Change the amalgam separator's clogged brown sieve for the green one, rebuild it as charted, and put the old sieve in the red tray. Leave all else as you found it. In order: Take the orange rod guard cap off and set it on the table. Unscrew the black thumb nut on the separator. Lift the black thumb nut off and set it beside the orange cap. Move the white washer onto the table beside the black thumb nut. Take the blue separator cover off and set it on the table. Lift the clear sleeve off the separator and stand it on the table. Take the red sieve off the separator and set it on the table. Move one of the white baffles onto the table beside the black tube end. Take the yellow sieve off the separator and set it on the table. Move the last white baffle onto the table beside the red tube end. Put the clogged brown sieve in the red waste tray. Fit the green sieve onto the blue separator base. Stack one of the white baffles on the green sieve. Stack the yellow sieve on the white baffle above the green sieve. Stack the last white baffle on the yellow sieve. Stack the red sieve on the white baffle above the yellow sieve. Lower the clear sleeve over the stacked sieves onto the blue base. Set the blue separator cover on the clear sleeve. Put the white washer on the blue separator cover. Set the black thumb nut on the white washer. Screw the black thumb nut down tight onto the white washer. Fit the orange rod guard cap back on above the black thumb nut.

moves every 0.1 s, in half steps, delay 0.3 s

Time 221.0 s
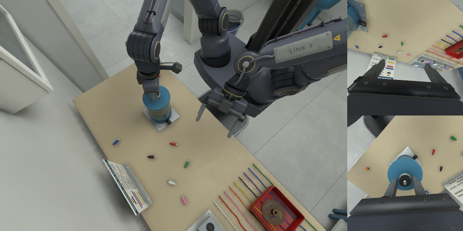C567 R477639334500600500504500400041e500559405 L529638297467577445586501449110e614550321

R503500500500390500500
R502500501500388500500
R500500503500390500500e474516508
R502498501500388500500
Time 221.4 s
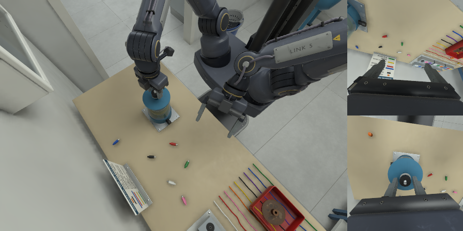C567 R477638334500600500583500444041e496561407 L529638297467577445586501449110e614550321

R502498501500390500500
R502498501500388500500
R500500503500390500500
R502500501500388500500
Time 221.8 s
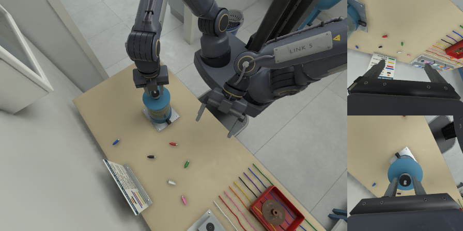C567 R477639334500600500597500524041e491564409 L529638297467577445586501449110e614550321

R502498501500390500500
R502498501500390500500e474522506
R502498501500388500500
R502500501500388500500
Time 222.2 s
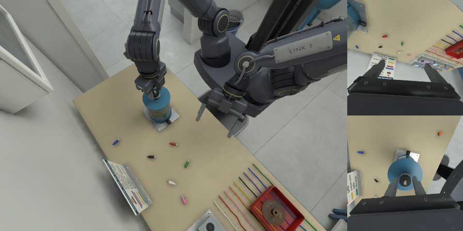C567 R477639334500600500556500583041e487567410 L529638297467577445586501449110e614550321

R502500501498390499500
R502500501500388500500
R502498501500396500500
R502498501500436500500
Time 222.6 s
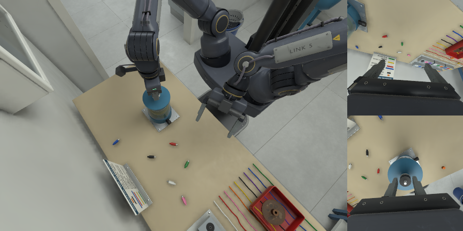C567 R477639333500600500467500594041e482572411 L529638297467577445586501449110e614550321

R500500503500476500500
hold
R502498501500500500460
hold
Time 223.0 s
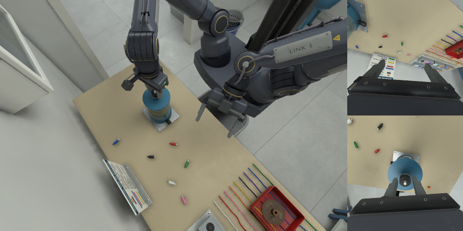C567 R477639334500600500419500559041e478575412 L529638297467577445586501449110e614550321

hold
hold
hold
hold
R502498501500508500500e497504500
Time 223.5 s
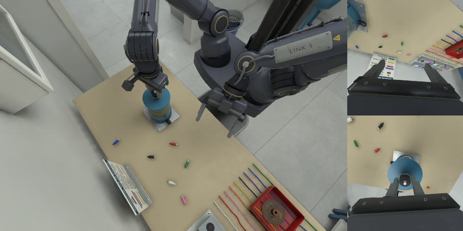C567 R477639334501600500419500558030e478575412 L529638297467577445586501449110e614550321

R502500501500548500500e504496501
R502500501499588502500
R502500501499608502500
R502500501500610500500
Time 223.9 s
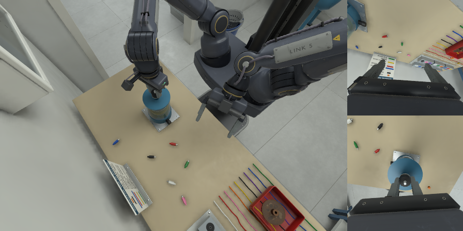C567 R477639334501600500423500564030e478576412 L529638297467577445586501449110e614550321

R502500501500612500500
R502500501500610500500e518484496
R502500501500612500500
R502500501500612500500
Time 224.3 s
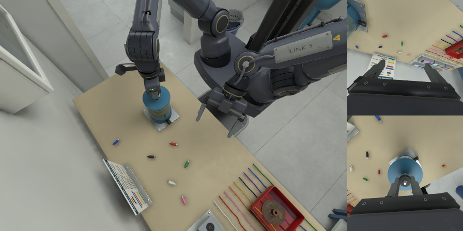C567 R477639334500600500491501600030e482571411 L529638297467577445586501449110e614550321

R502500501500610500500
R502500501500612500500
R502500501500610500500
R502500501500612500500
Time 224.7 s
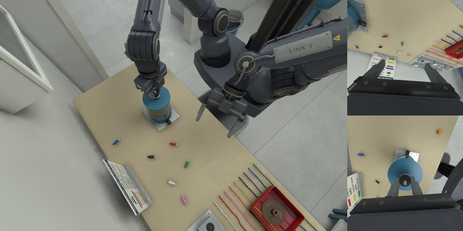C567 R477639334500600500568500573030e487567411 L529638297467577445586501449110e613550321

R502500501500614500500e516490492
R502500501500612500500
R502500501500610500500
R502500501500610500500
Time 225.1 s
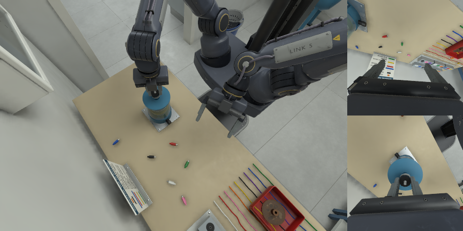C567 R477639334500600500600500498030e492563409 L529638297467577445586501449110e613550321

R502500501500612500500
R502500501500610500500
R502500501500610500500
R502500501500610500500
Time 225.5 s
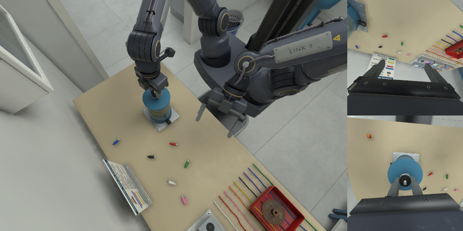C567 R477639334500600500566500425030e496561407 L529638297467577445586501449110e613550321

R502500501500612500500e513494492
R502500501500610500500
R502500501500612500500
R500500503500612500500
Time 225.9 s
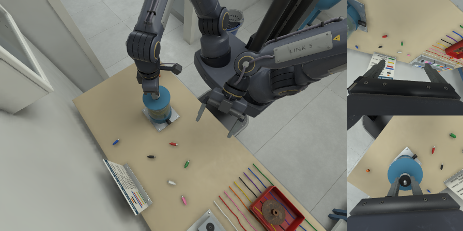C567 R477639334500600500490500401030e501559405 L529638297467577445586501449110e613550321

R500500503500612500500
R500500503500610500500
R500500503500610500500
R502500501500604500500
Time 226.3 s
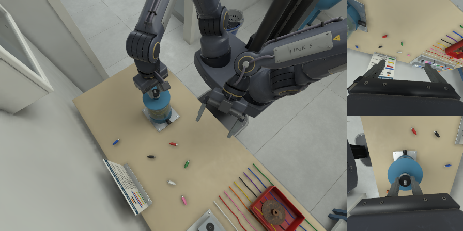C567 R477639334500600500425500434030e504557403 L529638297467577445586501449110e613550321

R502500501502564501500
R502498501500524500500
R502498501500504500500
hold
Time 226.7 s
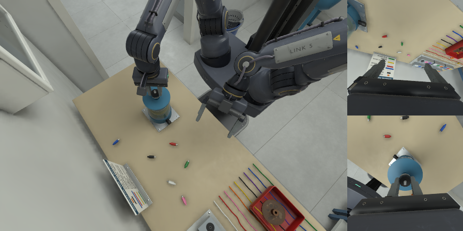C567 R477639334500600500400500508030e509556401 L529638297467577445586501449110e613550321

R500498503500500500510
hold
hold
hold
R502500501500492500500
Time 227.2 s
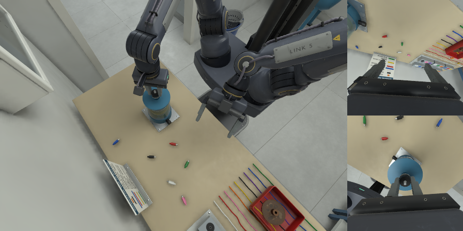C567 R477639334500600500402500519030e510556400 L529638297467577445586501449110e613550321

R502500501500452500500
R502500501500412500500
R502498501500392500500e473508513
R502498501500388500500
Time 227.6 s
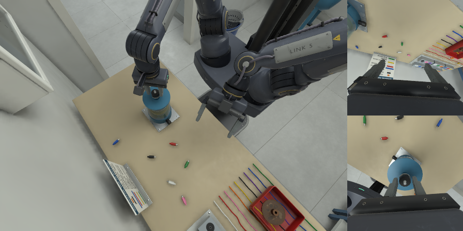C567 R477639334500600500401500517040e510556401 L529638297467577445586501449110e614550321

R500498503500388500500
R502498501500386500500
R502498501500390500500
R502500501500390500500
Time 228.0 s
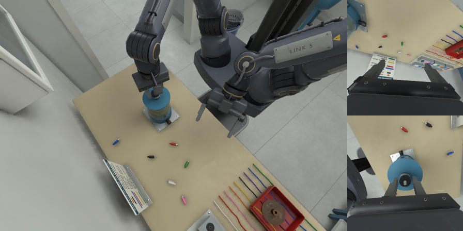C567 R477639334500600500415500447040e505557403 L529638297467577445586501449110e613550321

R502500501500388500500
R500500503500388500500
R500498503500388500500
R502498501500388500500e474514508
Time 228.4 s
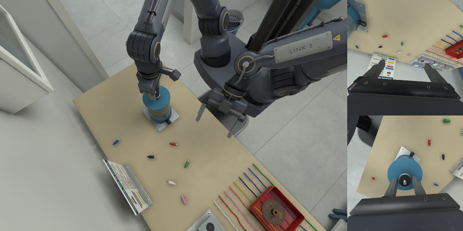C567 R477639334500600500473500404040e501559405 L529638297467577445586501449110e613550321

R502498501500388500500
R502500501500388500500
R503500502500390500500
R502498501500390500500
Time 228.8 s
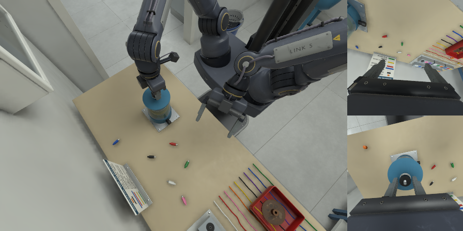C567 R477639334499600500562500421040e497561407 L529638297467577445586501449110e613550321

R502498501500388500500
R502500501500390500500
R502500501500386500500
R502498501500388500500e474520506
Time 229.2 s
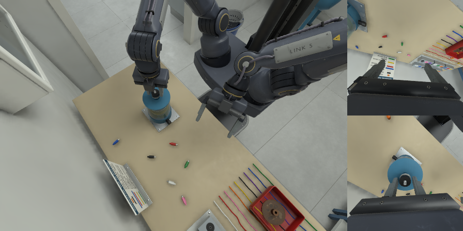C567 R477639334500600500600500493040e492563409 L529638297467577445586501449110e614550321

R500498503500390500500
R500500503499390502500
R502500501499390502500
R502498501500388500500
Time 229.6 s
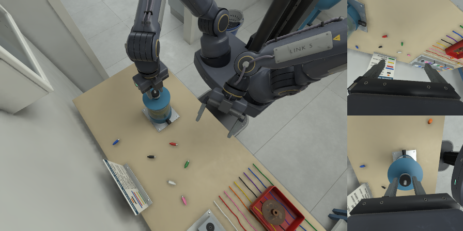C567 R477639334500600500572500569040e488567410 L529638297467577445586501449110e614550321

R502498501500390500500
R502498501500390500500e474526501
R502498501500390500500
R502500501500398500500
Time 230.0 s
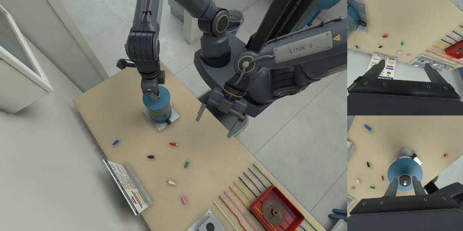C567 R477639334500600500497500600040e483570411 L529638297467577445586501449110e614550321

R502500501500432500500
hold
hold
R503498502500500500460
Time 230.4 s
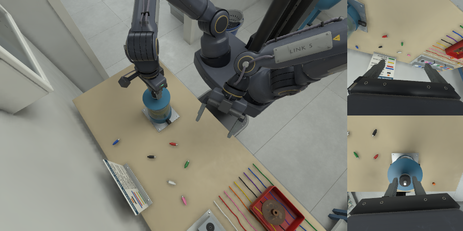C567 R477639334500600500426500567040e478575412 L529638297467577445586501449110e614550321

hold
hold
hold
hold
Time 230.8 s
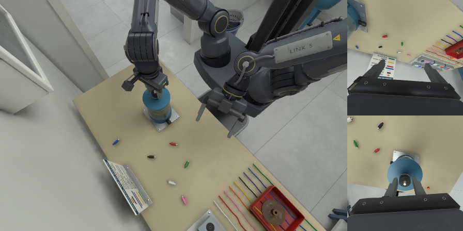C567 R477639334501600500419500559040e478576412 L529638297467577445586501449110e614550321

hold
R500498500499508502500
R500498500499544502500
R500498500499582502500
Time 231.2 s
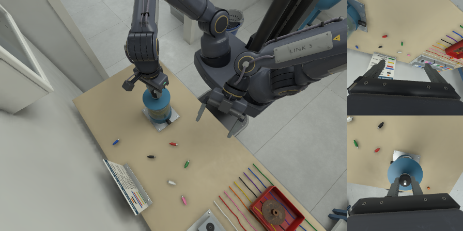C567 R477639334501600500419500558031e478576412 L529638297467577445586501449110e614550321

R502498501500600500500e516484499
R502498501500602500500
R502498501500602500500
R502498501500604500500
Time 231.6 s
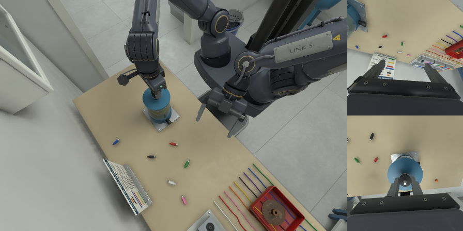C567 R477639334501600500441501581031e480574412 L529638297467577445586501449110e614550321

R502498501502604501500
R502498501502604501500
R500498503500604500500
R500498503500604500500e515488493
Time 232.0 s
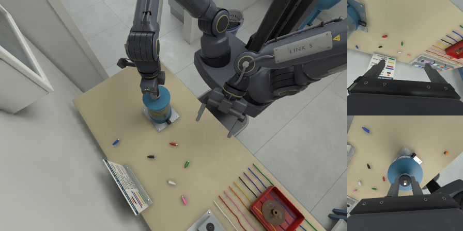C567 R477639334500600499523500597031e484570411 L529638297467577445586501449110e614550321

R500498503500602500500
R500498503500604500500
R500498503500604500500
R502498501500602500500
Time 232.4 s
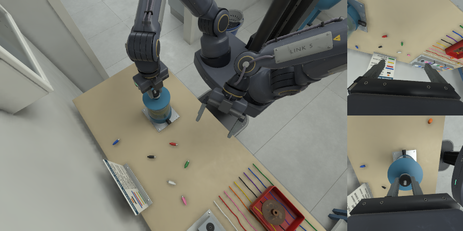C567 R477639334500600499584500554031e488566410 L529638297467577445586501449110e614550321

R502498501500602500500
R502498501500600500500
R502498501501582498500
R502498501501558498500
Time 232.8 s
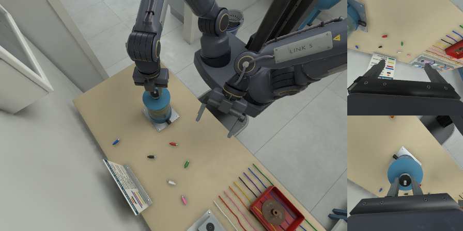C567 R477639334499600500598500480031e493563409 L529638297467577445586501449110e614550321

R502498501500548500500
R502498501500546500500
R502498501500546500500
R502498501500544500500e501500498
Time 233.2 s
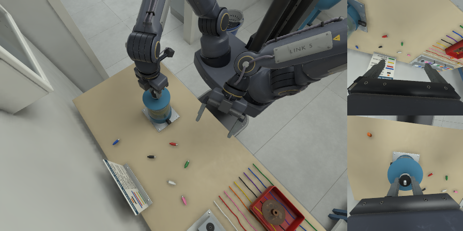C567 R477639334500600500576500435031e496561407 L529638297467577445586501449110e613550321

R502498501500530500500
hold
hold
R502498501500502500517
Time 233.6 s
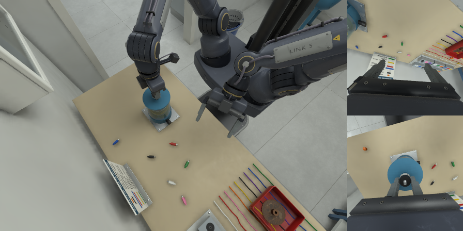C567 R477639334500600500551500414031e497560406 L529638297467577445586501449110e613550321

hold
hold
hold
hold
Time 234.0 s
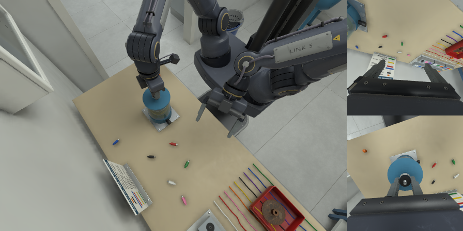C567 R477639334500600500547500412032e497561406 L529638297467577445586501449110e614550321

hold
R503478502
R502458504500500500484
R501450513499496502500
R499456529499492502500
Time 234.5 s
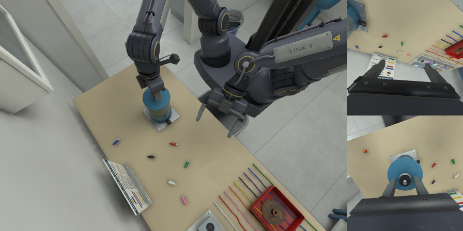C567 R477639334500600501546500411048e497561406 L529638297467577445586501449110e614550321

R496472559500484500500
R495490585501474498500
R495500602500468500500
R496506604500468500500
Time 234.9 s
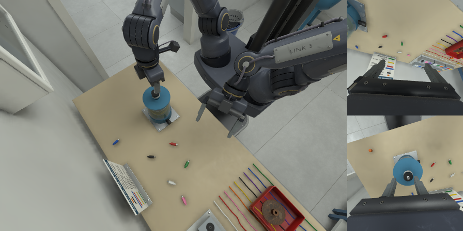C567 R477629338499600500550500413044e500558411 L529638297467577445586501449110e614550321

R495518602500468500500
R494532600500466500500
R496550591501470498500
R496564581503472500500
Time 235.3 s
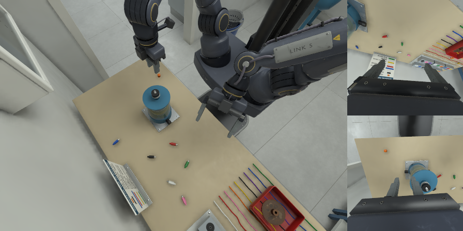C567 R475630359500600500569500427032e505554427 L529638297467577445586501449110e614550321

R498576568502474501500
R498584560500478500500
R497586555500480500500
R498592550500480500500
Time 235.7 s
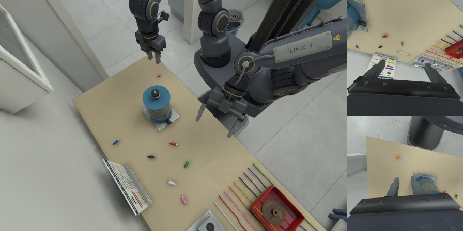C567 R474642378500600500583500445032e512553438 L529638297467577445586501449110e613550321

R500590537500486500500
R501582523500492500500
R502562511
R503538502
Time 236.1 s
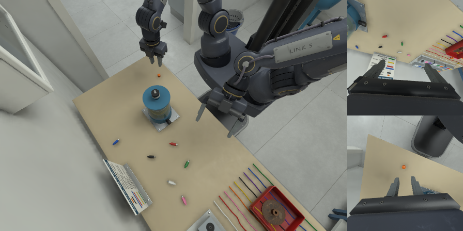C567 R473662389501600500591499458032e510554439 L529638297467577445586501449110e613550321

R503518500
hold
hold
hold
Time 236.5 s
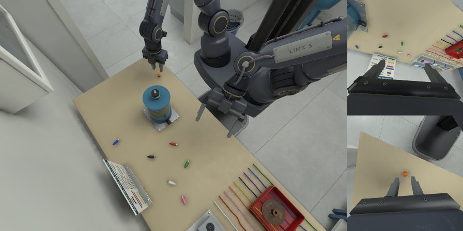C567 R473674391501600500592499460032e502557435 L529638297467577445586501449110e613550321

R502512501
R502526501
R502540501
R502548501
R502542501
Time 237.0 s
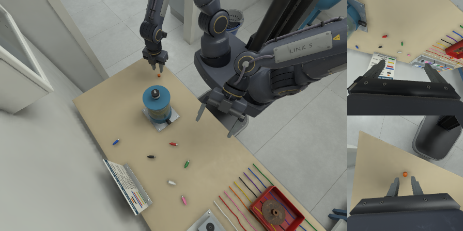C567 R473675391500600500591500460032e501557434 L529638297467577445586501449110e613550321

R503530500
R503514502
R502502501
hold
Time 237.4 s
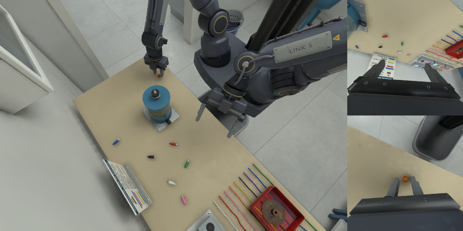C567 R473685391501600500591499460032e494561429 L529638297467577445586500449110e613550321

R502498501499500502468
hold
hold
hold
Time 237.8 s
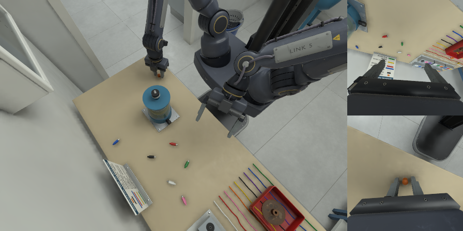C567 R474687391500600500591500460032e492562428 L529638297467577445586501449110e613550321

hold
hold
hold
hold
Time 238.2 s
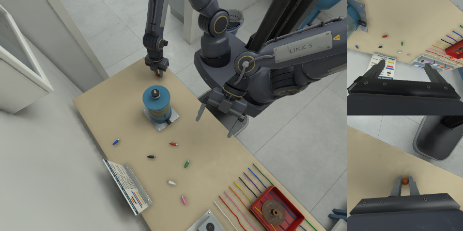C567 R474687391500600499592500460016e493562428 L529638297467577445586501449110e613550321

R501478498
R501452498
R501422491
R503404482
R504398471
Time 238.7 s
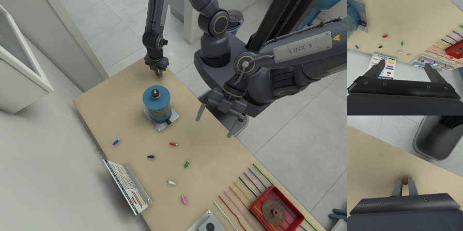C567 R473684391500600499592500460015e494561429 L529638297467577445586500449110e613550321

R505400462
R506400455
R505402452
R505402449
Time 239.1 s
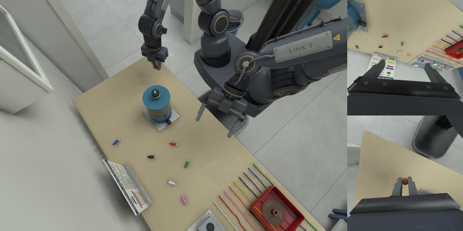C567 R474666387499600499591500460015e506555436 L529638297467577445586500449110e613550321

R504404444
R507414433
R507426423
R508446411
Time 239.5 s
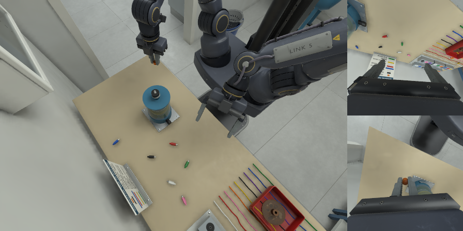C567 R475642375500600499591500460015e512553438 L529638297467577445586500449110e613550321

R509462400
R509480395e452522420
R509492395500500500500
R508506414
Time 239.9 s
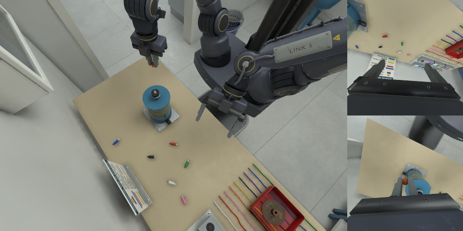C567 R476628358500600500592500460015e507554430 L529638297467577445586500449110e613550321

R507516436
R504524464
R501526488
R502516501
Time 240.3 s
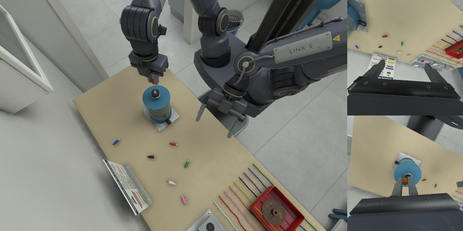C567 R477626339500600500592500460015e498558414 L529638297467577445586501449110e614550321

R500506503
hold
hold
hold
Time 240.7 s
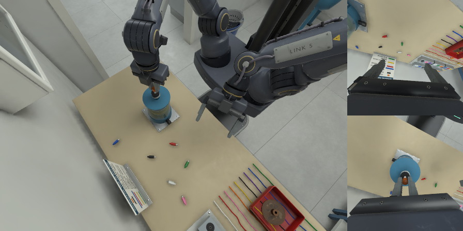C567 R477631334500600500592500460015e497560409 L529638297467577445586501449110e614550321

R502502501
R502508501
R502510501
R502510501
R502508501
hold
